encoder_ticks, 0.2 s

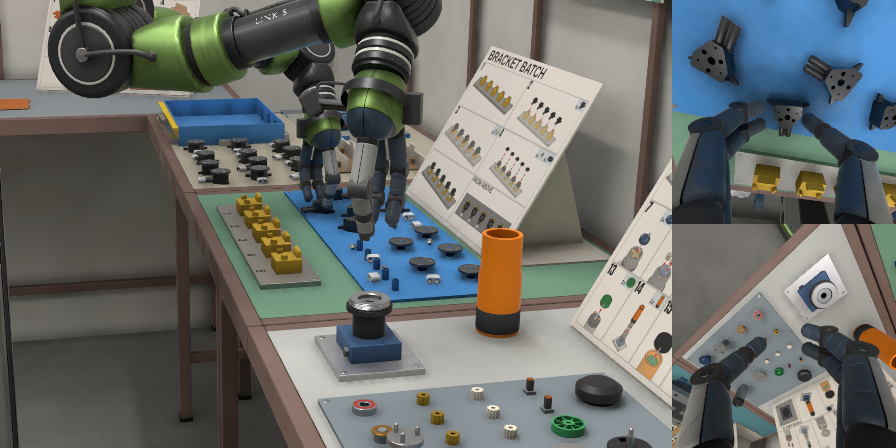R joints 29 -6 115 -42 -107 -99, 333 -441 993, 0 0 -100, 55 84 0, 38, tips 0 -28 145, 12 27 147, -12 27 147. L joints 15 -1 82 40 -88 79, 443 245 832, 0 0 -100, 13 -99 0, 39, tips 0 29 145, 12 -28 147, -12 -27 146. Torso joints 778. Base. Camera 13 -1514 1311, 24 93 -28, 97 -25 2
2378,1974,3359,1570,832,921,38,0,-28,145,12,27,147,-12,27,147,2218,2039,2983,2498,1045,2944,39,0,29,145,12,-28,147,-12,-27,146,778,0,0,2048

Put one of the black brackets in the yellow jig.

2378,1974,3359,1570,832,921,38,0,-28,146,12,27,147,-12,27,147,2218,2040,2978,2498,1050,2943,39,0,29,145,12,-28,147,-12,-28,146,778,0,0,2048
